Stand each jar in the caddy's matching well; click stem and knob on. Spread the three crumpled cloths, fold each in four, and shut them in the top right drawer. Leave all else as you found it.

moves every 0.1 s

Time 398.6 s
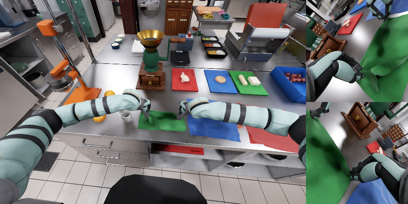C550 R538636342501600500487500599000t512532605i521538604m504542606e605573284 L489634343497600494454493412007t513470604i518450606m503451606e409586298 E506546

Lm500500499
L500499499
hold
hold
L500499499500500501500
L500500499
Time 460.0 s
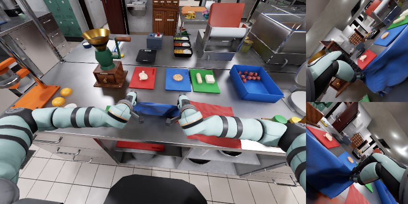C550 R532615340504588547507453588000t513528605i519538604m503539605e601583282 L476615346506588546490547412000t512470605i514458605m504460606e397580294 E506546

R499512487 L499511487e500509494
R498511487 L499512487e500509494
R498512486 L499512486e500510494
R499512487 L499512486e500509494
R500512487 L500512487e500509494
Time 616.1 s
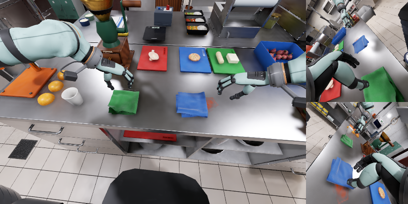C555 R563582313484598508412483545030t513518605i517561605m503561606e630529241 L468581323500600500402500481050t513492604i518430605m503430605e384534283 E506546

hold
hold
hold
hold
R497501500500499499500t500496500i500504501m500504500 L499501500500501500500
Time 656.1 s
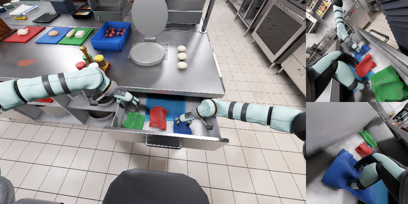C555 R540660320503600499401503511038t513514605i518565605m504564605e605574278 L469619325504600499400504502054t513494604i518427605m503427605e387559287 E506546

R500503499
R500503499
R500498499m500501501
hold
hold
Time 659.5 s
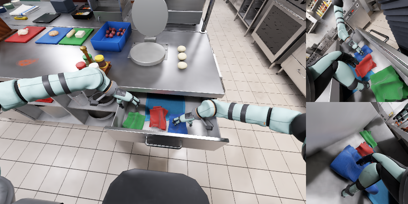C555 R540661320502600500401502511080t512494604i517583605m504590604e605575277 L469619325504600499400504502054t513494604i518427605m503427605e387559287 E506546

Rm500491502
R503502498m500491501
R503501498m500491501
Ri501500500m500491501
Ri501501500
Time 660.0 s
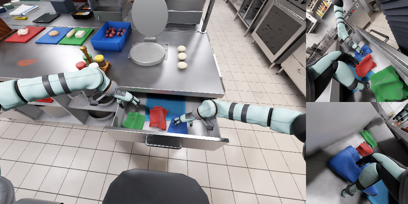C555 R541661320502600500401502511077t513494604i518582606m503584605e605575277 L469619325504600499400504502054t513494604i518427605m503427605e387559287 E506546

R502502499i501502500
hold
Ri500502500
Ri500502500m500496501
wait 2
R501501498m500497501
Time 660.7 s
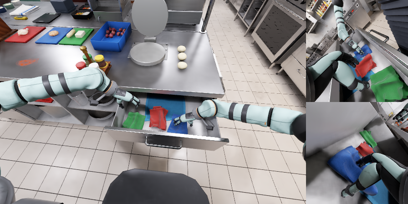C555 R541661320502600500401502511078t512494604i518585606m504583605e605575277 L469619325504600499400504502054t513494604i518427605m503427605e387559287 E506546

hold
Ri499501499
Rm500497501
hold
R501502499m500498501
Ri500502498
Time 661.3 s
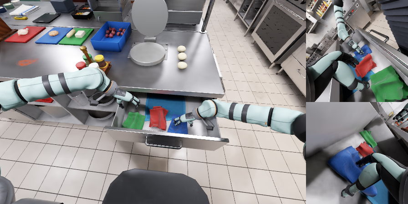C555 R541661320502600500401502511077t512494604i517583606m503583605e606575277 L469619325504600499400504502054t513494604i518427605m503427605e387559287 E506546

Ri500503497
R500499499500500500500m500499501
R500498499
R501497499499500498500i500501500
R501490499
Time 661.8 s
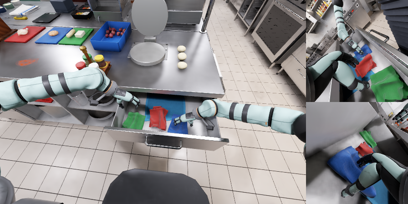C555 R541660320502600500401502511078t512494604i517586604m503583606e606574277 L469619325504600499400504502054t513494604i518427605m503427605e387559287 E506546

R500483499i500499502m501500500
R500479499m500501499
R500476499m500502499
R499475499
R499475499
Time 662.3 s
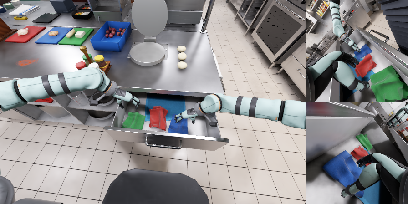C555 R541649320503600500401503511078t512494604i517585606m504584605e608566278 L469619325504600499400504502054t513494604i518427605m503427605e386559287 E506546

R500477499
R500480499
R500485499
R500490499
R500495499
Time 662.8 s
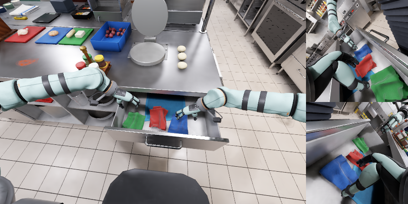C555 R541640320503600500401503511078t512494604i517585606m504585605e611560277 L469619325504600499400504502054t513494604i518427605m503427605e387559287 E506546

hold
hold
R500500499t500503500i500499500m500498500
R499502499501501501500t500509500i500493500m500492500
R497506499501502502500t500512500i500489500m500488500
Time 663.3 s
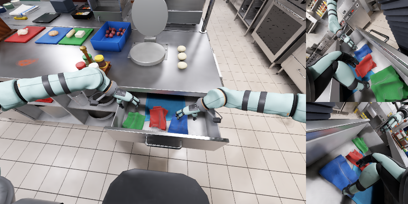C555 R541641320502600500401502512068t513500605i517580606m504580605e611561277 L469619325504600499400504502054t513494604i518427605m503427605e387559287 E506546

R496509499500503503500t500512500i500490499m500488500
R495512500500504503500t500512500i501491499m500488500
R495513500501503503500t500506500i501490500m500495500
R496514500501503503500t500505500i500495500m500495500
R497514499t500501500i500499500m500499500
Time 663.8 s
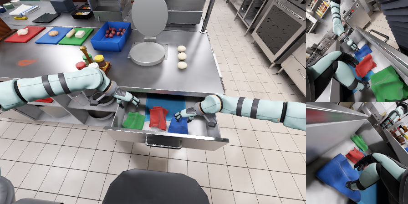C555 R538649320497600500402497518042t513512605i518566605m504567605e609568276 L469619325504600499400504502054t513494604i518427605m503427605e387559287 E506546

R498513499t500505500i500498500m500497500
R499511499t500501500
R500507499t500503500i500497500
R500504499t500499500i500499500
Rt500499500
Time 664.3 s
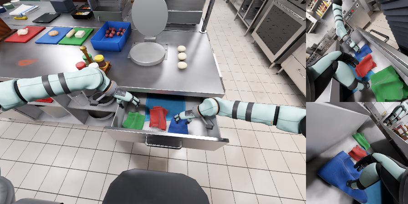C555 R538654320497600500402497518038t513514605i518564605m504565605e608572276 L469619325504600499400504502054t513494604i518427605m503427605e387559287 E506546

Rt500499500
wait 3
R500499499
R501501499501501501500
R501503499
R500503499500500500500
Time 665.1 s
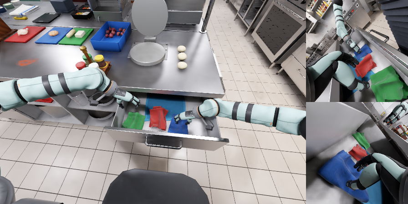C555 R538655320496600501402496518039t513514605i518564605m504565605e608573276 L469619325504600499400504502054t513494604i518427605m503427605e387559287 E506546

R499503499
R500503499
R500503499
R500503499
R500503499
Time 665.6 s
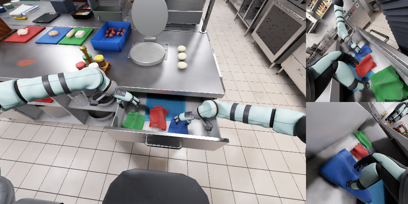C555 R538658320496600501402496518039t513514605i518564605m504565605e607575276 L469619325504600499400504502054t513494604i518427605m503427605e387559287 E506546

R500503499
R500503499
R500503499
R500503499
R500503499t500501500
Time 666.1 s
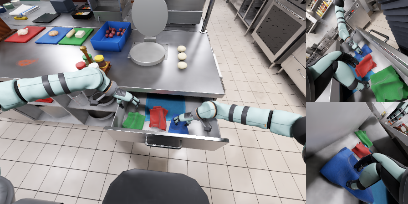C555 R538660320496600501402496518039t513513605i518564605m504565605e606577276 L469619325504600499400504502054t513494604i518427605m503427605e387559287 E506546

R500503499
R500504499
R500499499
R500498499
hold
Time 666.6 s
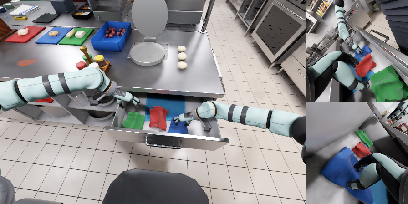C555 R538660321496600501402496518038t513514605i518564605m504565605e606577276 L469619325504600499400504502054t513494604i518427605m503427605e387559287 E506546

Rt500501500
hold
hold
hold
R500500499
hold
R500501499
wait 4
Rt500497500i500504500m500504500
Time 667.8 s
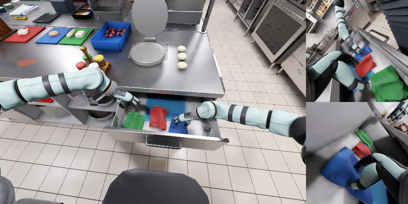C555 R538661321496600501402496518038t513514604i518564605m504565605e605577276 L469619325504600499400504502054t513494604i518427605m503427605e387559287 E506546

R501501498t500490500i500510500m500511500
R502501498t500482499i500515500m499519499
R503501498t500477499i500514500m499522498
R503501499t501479498m500518498
R503501499t501485497m500512498
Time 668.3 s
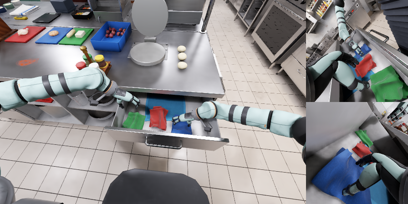C555 R539661321497600501402496518074t512496605i518580606m503585604e606577276 L469619325504600499400504502054t513494604i518427605m503427605e387560287 E506546

R503501498m500500501
R503500498t500509503i500496501m500493502
R503500499t500520504i499491501m500489502
R503501499t500525504i499489501m500490501
hold
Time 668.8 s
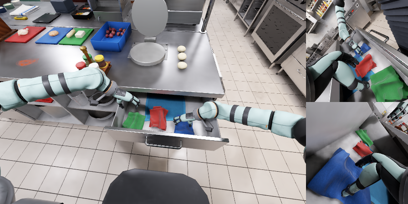C555 R540661321497600501402497518069t512497605i517574606m503582605e607577275 L469619325504600499400504502054t513494604i518427605m503427605e387559287 E506546

R502502499t501517501i500495500m500496500
R502502499t501509500i500499500m500499500
R502502498t501503500i500502500
R502501498t501500499i500503499
R502501498t501498499
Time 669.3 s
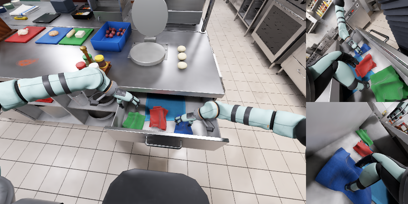C555 R541660321497600501402497518056t512507606i517572606m503579606e607576275 L469619325504600499400504502054t513494604i518427605m503427605e387560287 E506546

R502501498i500502499
R502501498t501499500i501500500m500498500
Ri500499500
Rt501499500
Ri500499500
Rm500499500
hold
Ri500499500m500499500
hold
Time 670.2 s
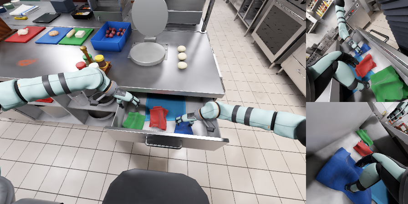C555 R542661320497600501402497518056t512506605i518572606m503577606e608577274 L469619325504600499400504502054t513494604i518427605m503427605e387559287 E506546

R500499499500500500500
Rm500499500
R501498499
R501495499
R501492499
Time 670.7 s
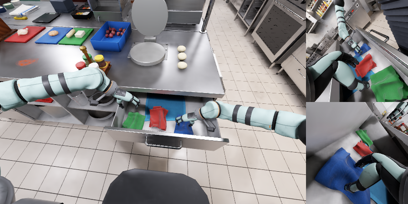C555 R542659320497600501402497518056t513506605i518572606m503576606e608576274 L469619325504600499400504502054t513494604i518427605m503427605e387559287 E506546

R501489499
R501489499
R502490499500497500500t500495500i500506500m500502500
R503493499500495499500t500490500i500510500m500507500
R503495499500495499500i500510500
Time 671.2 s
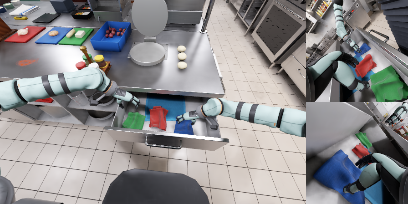C555 R543655320498600501401498513068t513499605i518579606m503580606e609573274 L469619325504600499400504502054t513494604i518427605m503427605e387559287 E506546

R502497500499497499500
hold
hold
R499501498501499500500m500499500
R499503498501499499500t500506500i500494500m500494500
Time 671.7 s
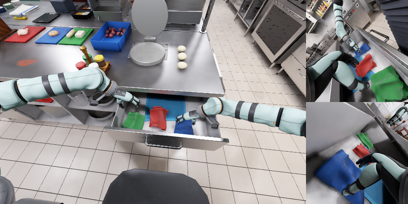C555 R544656320498600500401498511074t513496605i518583606m503582606e609573274 L469619325504600499400504502054t513494604i518427605m503427605e387559287 E506546

R499502499t500511500i500489500m500489500
Rm500489500
R500499499t500509499i500491499m500488499
Rt500509500i500491500m500495500
Rt500503500i500496500m500495500
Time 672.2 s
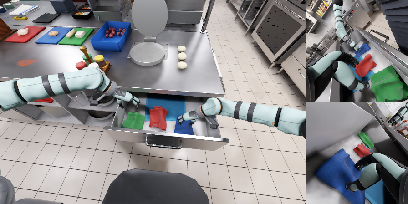C555 R543656320499600500401499511044t513510605i518567605m503567605e608573275 L469619325504600499400504502054t513494604i518427605m503427605e386559287 E506546

Rt500504500i500496500
Rt500500499i500499500m500499500
Rt500506499i500495499m500498499
Rt499500500i500499500m500499500
Rt500506500i500496500m500497500
R500499499t500500501i500501500m500500501
R500501499m500501500
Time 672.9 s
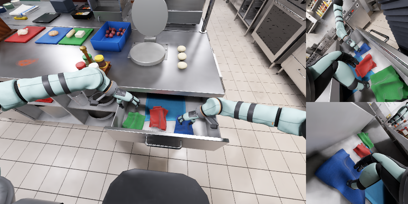C555 R543657320499600500401499511035t513516604i517562605m503563605e608573275 L469619325504600499400504502054t513494604i518427605m503427605e387559287 E506546

R501502499t500498500m500501500
R501503499
R500503500
R499503500
R499503499
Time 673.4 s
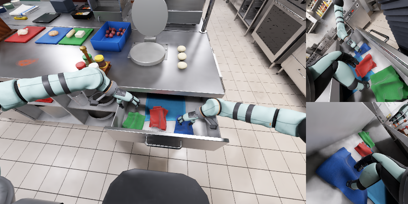C555 R544659320499600500401499511038t513514604i518564605m503565605e608575275 L469619325504600499400504502054t513494604i518427605m503427605e386559287 E506546

R500503498
R500503499
R500503499
R500503499
R500499499
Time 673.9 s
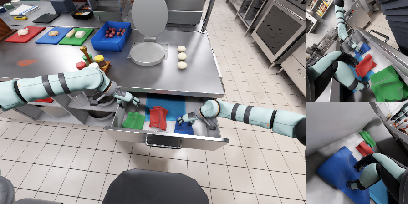C555 R543661321499600501401499511038t513514604i518564605m503564605e607576275 L469619325504600499400504502054t513494604i518427605m503427605e387559287 E506546

hold
Rt500501500m500501500
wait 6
Rm501501501
R501500499
hold
R500500499
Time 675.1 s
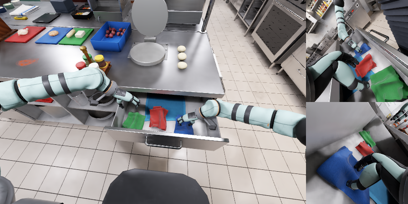C555 R544661321499600501401499511038t513514604i518564605m504565605e607576275 L469619325504600499400504502054t513494604i518427605m503427605e387559287 E506546

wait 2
Rm499501500
Rt500497500i500504500m499504500
Rt501490500i500509500m499511500
R501500499t501482500i500514500m500519500
Rt501476498i500516500m500524499
Rt500479497m500521498
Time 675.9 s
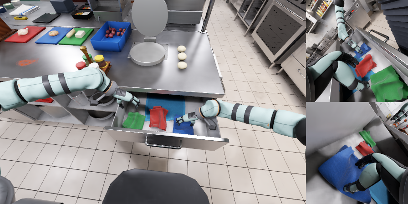C555 R544661320499600501401499511060t513503605i518575605m503576605e607576275 L469619325504600499400504502054t513494604i518427605m503427605e387559287 E506546

Rt500488498m500515498
Rt499501501
Rt500507502m501502500
R501499499t500507502m501498500
Rm500496501
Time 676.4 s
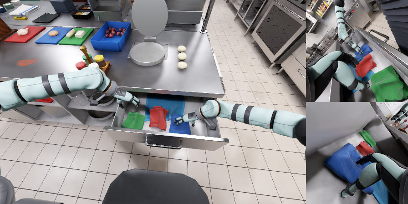C555 R544661320499600500401499511081t513492604i518584605m504594604e607576274 L469619325504600499400504502054t513494604i518427605m503427605e387559287 E506546

R501499499m500494501
R501500499m500493501
R501500499m500493501
R502500498m500493501
Rm500493502
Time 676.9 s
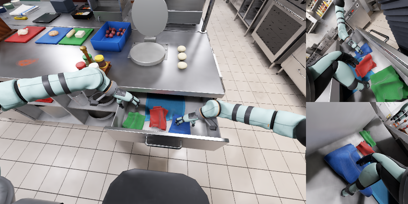C555 R544661320499600501401499511079t513495605i518584605m504588604e608577274 L469619325504600499400504502054t513494604i518427605m503427605e387559287 E506546

Rm500493502
R501501499m500493501
R502501499m500494501
Rm500494501
R502501499
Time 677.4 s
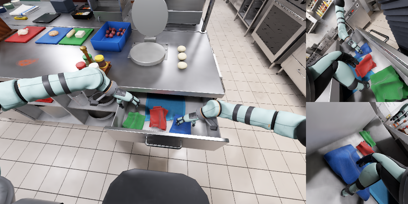C555 R545661320498600501401498511077t513495605i518584605m504584605e608577274 L469619325504600499400504502054t513494604i518427605m503427605e387559287 E506546

hold
R502501498
R502501498
hold
Rm500497501
R501500499
hold
R501501498m500498500
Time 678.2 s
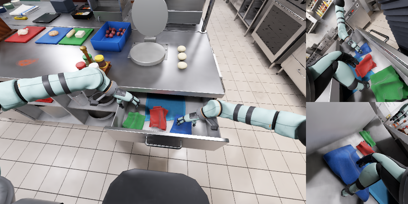C555 R546661320498600501401498511076t513495605i518584605m503583605e608576274 L469619325504600499400504502054t513494604i518427605m503427605e387559287 E506546

hold
hold
R500498499500500500500i500499500m500497500
R500497499t500506500i500493500m500493500
R500496499499500499500t500511500i500488500m500489500
R500491499t500511500i500488500m500488500
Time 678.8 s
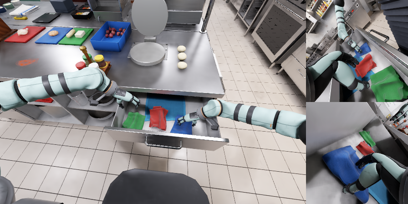C555 R545660320499600500401499511060t513502605i518575605m503574605e608576274 L469619325504600499400504502054t513494604i518427605m503427605e386559287 E506546

R500485499t500510499i500488500m500488500
R499481499t500510500i500495500m500495500
R497479499t500504500i500495500m500496500
R491481499t500504500
R486485499t500506499i500495499m500497499
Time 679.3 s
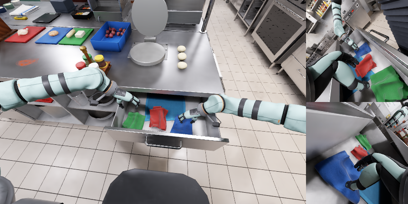C555 R544651320499600500401499511042t513511605i517566605m504566605e610569275 L469619325504600499400504502054t513494604i518427605m503427605e386559287 E506546

R482488500t501522495i500486497m500492498
R480491500t500502500i500498500m500499500
R480493500t499495501i500504501m500502501
R479494500t499490502
R482495500499500500500
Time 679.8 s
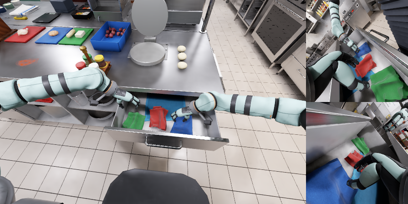C555 R532647321499600500401499511036t512515604i518564605m504564605e606567280 L469619325504600499400504502054t513494604i518427605m503427605e387559287 E506546

R484495499
R489495499
R493496499
hold
hold
hold
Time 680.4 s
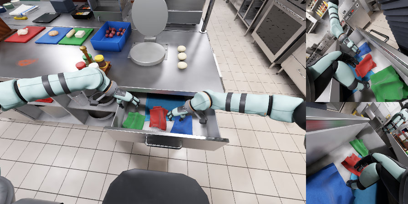C555 R528646321499600499401499511038t512515605i518564605m504565605e602567282 L469619325504600499400504502054t513494604i518427605m503427605e387559287 E506546

R498499500t500501500i500499500m500499500
R495499500
R490499500
R486500501501500500500
R482500502
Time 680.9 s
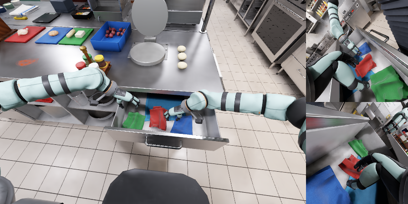C555 R523646322499600500401499511036t513515605i517564605m504564605e600567284 L469619325504600499400504502054t513494604i518427605m503427605e387559287 E506546

R480500502
R480500503
R480501503
R480504502
R482507502
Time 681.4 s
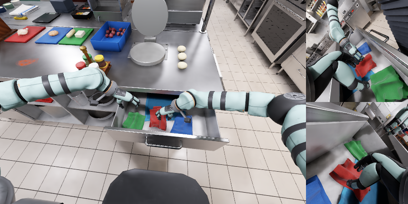C555 R513648323499600500401499511036t513515605i517564605m504564605e591570289 L469619325504600499400504502054t513494604i518427605m503427605e387559287 E506546

R487510501
R493511499
R497509499
R499505499
R500501499501500500500
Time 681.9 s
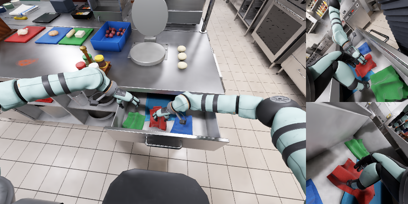C555 R509653324499600500401499511036t513515605i517564605m504564605e586574289 L469619325504600499400504502054t513494604i518427605m503427605e387559287 E506546

hold
hold
R500500498
R500502498500501501500
R500502498
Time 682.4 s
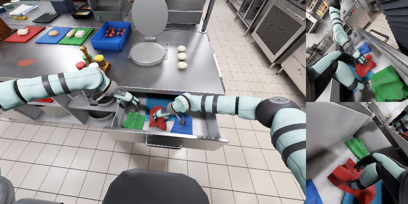C555 R508655324499600500401499512036t513515605i517564605m504564605e586575289 L469619325504600499400504502054t513494604i518427605m503427605e387559287 E506546

R500502499
R500503499
R501503499
R501503499
R500503499
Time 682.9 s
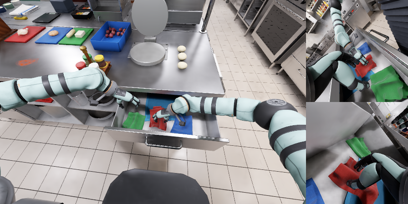C555 R508657324498600500401498512036t513515605i517564605m504564605e585577289 L469619325504600499400504502054t513494604i518427605m503427605e387559287 E506546

R500503499
R500503499
R500503499
R500502498
R500502498
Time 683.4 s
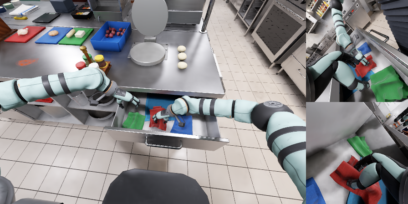C555 R508659324498600500401498512036t513515605i517564605m504564605e584579288 L469619325504600499400504502054t513494604i518427605m503427605e387559287 E506546

R501503499
R501503499
R500503499
R500502499
R501498499
